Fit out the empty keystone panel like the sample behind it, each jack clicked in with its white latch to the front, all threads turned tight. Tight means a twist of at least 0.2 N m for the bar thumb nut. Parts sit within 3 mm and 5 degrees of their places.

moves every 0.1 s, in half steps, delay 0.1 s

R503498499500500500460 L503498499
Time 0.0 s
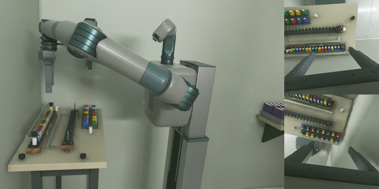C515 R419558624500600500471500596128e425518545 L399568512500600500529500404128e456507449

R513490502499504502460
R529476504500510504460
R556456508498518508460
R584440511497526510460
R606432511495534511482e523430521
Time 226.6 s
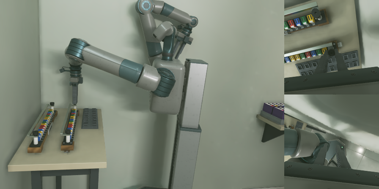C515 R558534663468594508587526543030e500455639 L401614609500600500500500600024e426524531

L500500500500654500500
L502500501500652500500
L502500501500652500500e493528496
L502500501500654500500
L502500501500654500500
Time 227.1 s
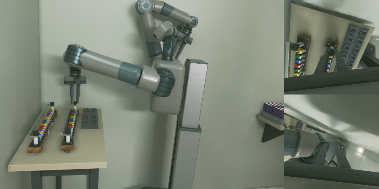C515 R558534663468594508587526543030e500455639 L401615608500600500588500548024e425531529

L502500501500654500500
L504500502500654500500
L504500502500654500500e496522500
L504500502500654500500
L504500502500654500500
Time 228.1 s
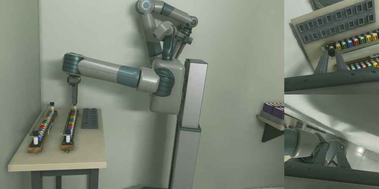C515 R558534663468594508587526543030e500455639 L401615609500600500494500400024e423540527

L504500500500640500500
L505500498498616499500
L505500498498594499500
L505500498498580499500
L505500498500568500500e496544500
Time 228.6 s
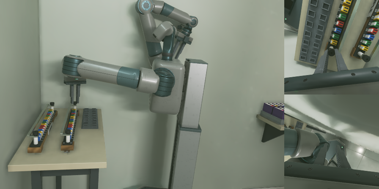C515 R558534663468594508587526543030e500455639 L401615609500600500417500444024e423542527

L504500497500546500500
Le496542498
hold
L504500497500502500500
hold
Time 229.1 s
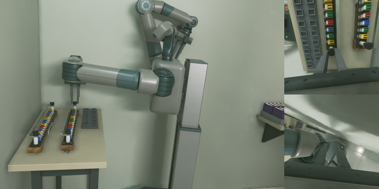C515 R558534663468594508587526543030e500455639 L401615609500600500404500472024e422548526

L504500497500500500510
L504500497500470500508
L503500499500424500500
L503498499500380500500
L502498501500358500500
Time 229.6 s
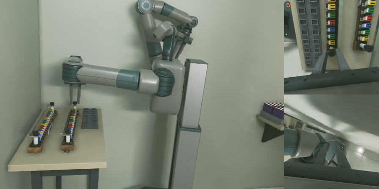C515 R558534663468594508587526543030e500455639 L401615608500600500408500460032e422548526

L503498499500350500500
L503498499500348500500
L503498499500346500500
L501498498500346500500
L501498498499346502500e501488503
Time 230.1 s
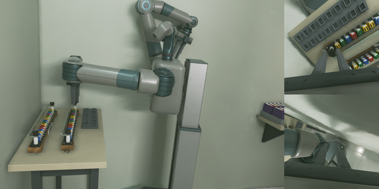C515 R558534663468594508587526543030e500455639 L401615609500600500486500401032e422548526

L503498499499348502500
L503496499499348502500
L503498499502348501500
L500496500502346501500
L501498498502346501500
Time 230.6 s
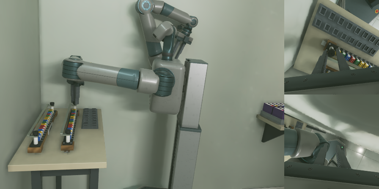C515 R558534663468594508587526543030e500455639 L401615609500600499580500440032e422545527

L503498499500346500500
L503498499500346500500e502486501
L503498499499346502500
L503498499499346502500
L502496501499348502500
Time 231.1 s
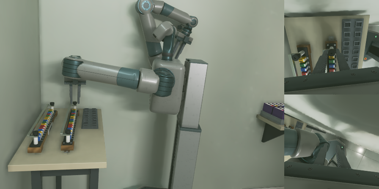C515 R558534663468594508587526543030e500455639 L401615608500600500591500541032e422543527

L503498499500348500500
L501498498502348501500
L503498499502346501500
L501498498499346502500
L503498499499346502500e503478508
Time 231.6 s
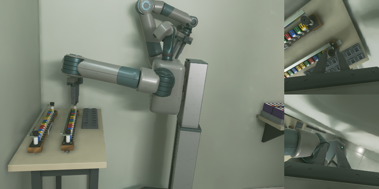C515 R558534663468594508587526543030e500455639 L401615609500600500508500600032e423541527

L503498499499346502500
L502496501500368500500
L503498499500414500500
L501498498500478500482
L503498499500552500500
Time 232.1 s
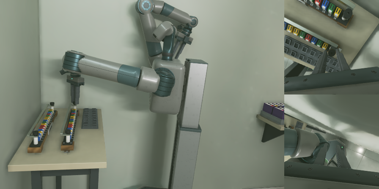C515 R558534663468594508587526543030e500455639 L401615609500600500423500563032e423537528

L503498499500606500500
L503498499500638500500
L503498499500650500500
L503498499501652498500
L503498499501654498500
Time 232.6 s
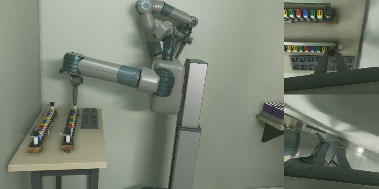C515 R558534663468594508587526543030e500455639 L401615609500600499474500597024e423539527

L503498499501654498500
L503498499500654500500
L503498499500654500500
L503498499498652499500
L503498499499652497500e499510502
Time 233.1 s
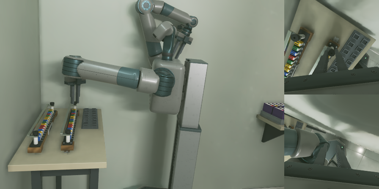C515 R558534663468594508587526543030e500455639 L401615608499600500572501569024e422543526

L503498499498652499500
L503498499498654499500
L503498499499654497500
L503498499499654497500
L503498499499654497500
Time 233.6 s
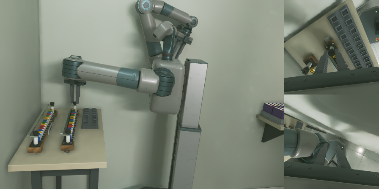C515 R558534663468594508587526543030e500455639 L401615608499600500596501471024e422545526

L504498500498654499500
L504498500498654499500
L504498500498654499500
L504498500498654499500
L504498500498654499500
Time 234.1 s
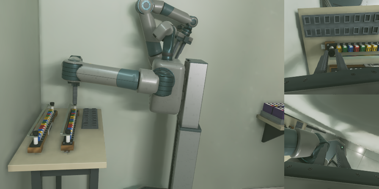C515 R558534663468594508587526543030e500455639 L401615609499600500520500402024e422547526

L504498500498652499500
L503498499498636499500
L503498499498592499500
hold
hold
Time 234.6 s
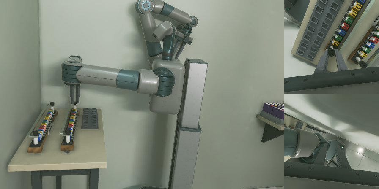C515 R558534663468594508587526543030e500455639 L401615609500600501430500428024e422549526

hold
hold
L503498499497454501510e501490507
L503498499497406501507
L503498499499366502500
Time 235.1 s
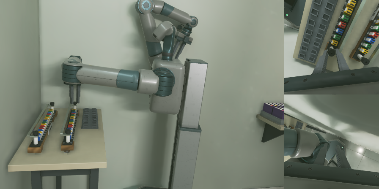C515 R558534663468594508587526543030e500455639 L401615609500600500428500430034e422549526

L503498499500352500500
L503498499500348500500
L501498498500346500500
L503498499499346502500
L503498499499346502500
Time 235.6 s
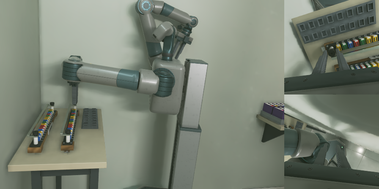C515 R558534663468594508587526543030e500455639 L401615609500600500518499402031e422547527

L503498499501348503500
L501498498502348501500e501486498
L501498498502348501500
L501498498502346501500
L503498499500346500500
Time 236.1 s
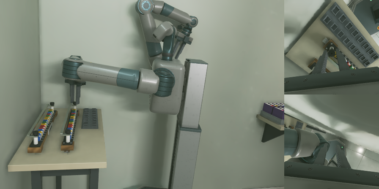C515 R558534663468594508587526543030e500455639 L401615609500600500595500468031e422545527

L503498499500346500500
L503498499500346500500
L503498499499346502500
L503498499499348502500
L503498499499348502500
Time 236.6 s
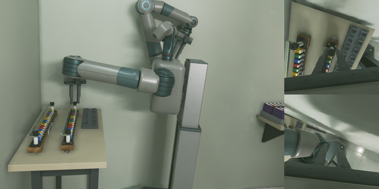C515 R558534663468594508587526543030e500455639 L401615609500600500573500568031e423543527

L503498499500348500500
L503498499502346501500
L501498498501346503500e502482505
L501498498499346502500
L501498498500352500500
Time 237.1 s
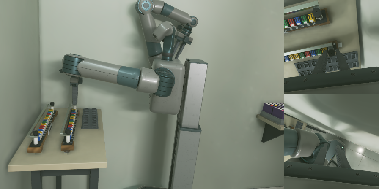C515 R558534663468594508587526543030e500455639 L401615609500600500476500597031e423540527

L502498501500390500500
L503498499500440500482
L503498499500516500500
L503498499500580500500
L503498499500624500500
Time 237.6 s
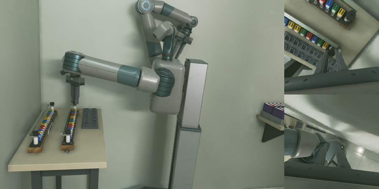C515 R558534663468594508587526543030e500455639 L401615609500600500422500563024e423538527

L503498499500644500500
L503498499500650500500
L503498499500650500500
L503498499500650500500
L503498499500650500500
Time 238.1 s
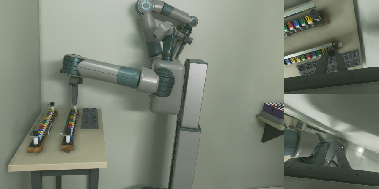C515 R558534663468594508587526543030e500455639 L401615609500600500504500600024e423541527

L503498499498650499500e499510502
L503498499498652499500
L503498499498652499500
L503498499498652499500
L503498499501650498500
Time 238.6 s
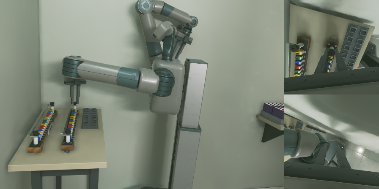C515 R558534663468594508587526543030e500455639 L401615608500600500589501546024e422543527

L503498499501650498500
L503498499501650498500
L503498499499650497500
L503498499498650499500
L504498500498650499500
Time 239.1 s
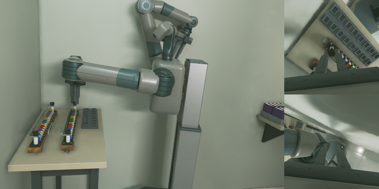C515 R558534663468594508587526543030e500455639 L401615608499600500585500447024e422546526

L504498500498652499500
L504498500498652499500e500502504
L504498500498652499500
L504498500498650499500
L503498499498650499500
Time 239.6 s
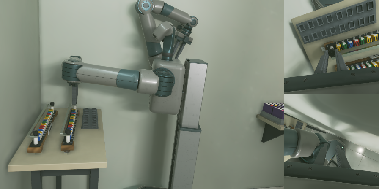C515 R558534663468594508587526543030e500455639 L401615609499600500496500400024e422547526

L503498499498650499500
L503498499498650499500
L503498499498618499500
L503498499500572500500
hold
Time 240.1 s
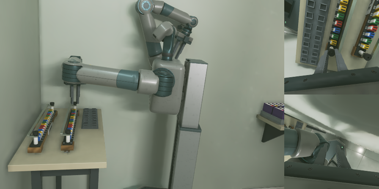C515 R558534663468594508587526543030e500455639 L401615609500600500413500451024e422549527

L503496499500510500500
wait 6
L504494497
hold
hold
L504494497500452500510
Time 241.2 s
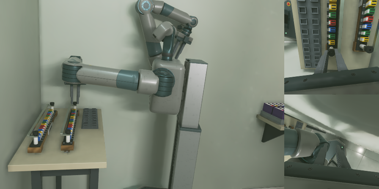C515 R558534663468594508587526543030e500455639 L401615609500600500407500463024e422549527

L503494499500406500508
L503496499500366500500
L503500499500352500500
L503500499500348500500e501490498
L503500499499346502500
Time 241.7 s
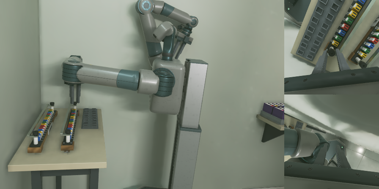C515 R558534663468594508587526543030e500455639 L401615608500600500444500417032e422548527

L503498499499346502500
L503498499500346500500
L503498499502348501500
L501498498502348501500
L501498498499348502500
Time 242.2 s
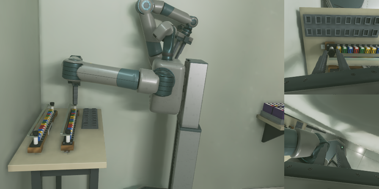C515 R558534663468594508587526543030e500455639 L401615609500600499545499411032e422546527

L501498498499346502500
L502498501500346500500
L502498501502346501500e501486503
L502498501502346501500
L503498499499346502500
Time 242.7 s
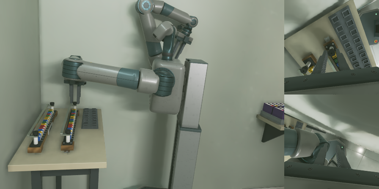C515 R558534663468594508587526543030e500455639 L401615609500600500600500496032e422545527

L503498499499348502500
L503496499499348502500
L501498498502348501500
L503498499502346501500
L501498498500346500500
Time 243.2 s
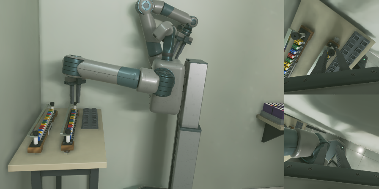C515 R558534663468594508587526543030e500455639 L401615609500600499552501586032e423542527

L503498499500346500500
L503498499499346502500
L503498499499346502500e504480502
L503498499499350502500
L503498499500386500500
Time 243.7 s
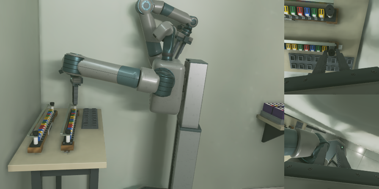C515 R558534663468594508587526543030e500455639 L401615608500600500450500586032e423539527

L503498499500434500482
L501498498500510500500
L504498497500576500500
L504498497500624500500
L503498499500644500500
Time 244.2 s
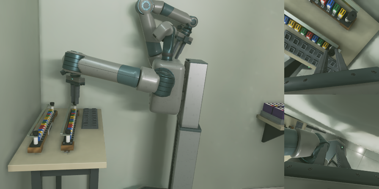C515 R558534664468594508587526543030e500455639 L401615609500600500423500564024e423538527

L503498499500652500500
L503498499500652500500
L503498499498654499500
L503498499498654499500
L503498499498654499500
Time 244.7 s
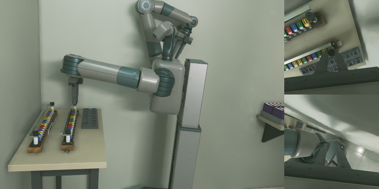C515 R558534663468594508587526543030e500455639 L401615608499600500515500599024e423541527

L503498499498654499500e499510502
L503498499498654499500
L503498499498652499500
L503498499500652500500
L503498499500652500500
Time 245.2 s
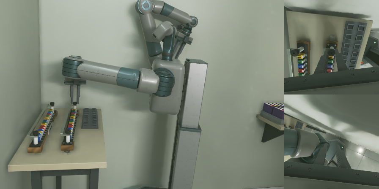C515 R558534663468594508587526543030e500455639 L401615608500600500594500534024e422544526

L504498500501654498500
L504498500499654497500
L504498500499654497500
L504498500498654499500
L504498500498654499500
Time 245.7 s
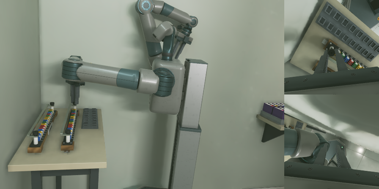C515 R558534663468594508587526543030e500455639 L401615608499600500575500434024e422546526

L504498500498654499500e499506506
L504498500498654499500
L504498500498654499500
L505498498498652499500
L505498498498620499500
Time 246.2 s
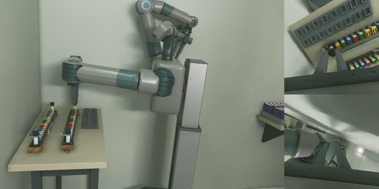C515 R558534663468594508587526543030e500455639 L401615609499600501479500402024e422548526

L505498498498574499500
hold
hold
hold
hold
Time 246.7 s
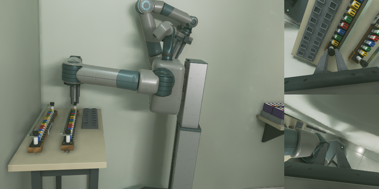C515 R558534663468594508587526543030e500455639 L401615609500600501432500427024e422549526

L505498498498452499510
L505498498498404499507
L503496499497364501500
L501498498499350502500e501488503
L501498498500348500500
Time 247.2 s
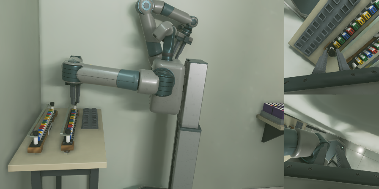C515 R558534663468594508587526543030e500455639 L401615609500600500465500406031e422548526

L501498498500348500500
L503498499500348500500
L503498499500346500500
L503498499501346503500
L501498498501346503500
